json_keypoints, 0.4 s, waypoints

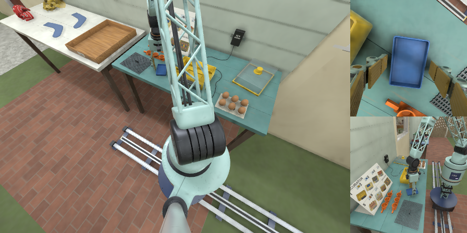R 526 -523 33, 0 0 -100, 89 45 0, 100. Base. Camera 13 152 736, 24 -43 -87, -87 -50 0
{"arm": {"points": [526.3, -523.0, 153.1, 472.5, -549.7, 33.1, 579.9, -496.0, 33.1]}, "base": [0.0, 0.0, 0.000]}

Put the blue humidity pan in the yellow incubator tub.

{"arm": {"points": [526.2, -523.0, 153.5, 485.0, -543.4, 33.5, 567.3, -502.2, 33.5]}, "base": [-0.1, 0.0, 0.000]}
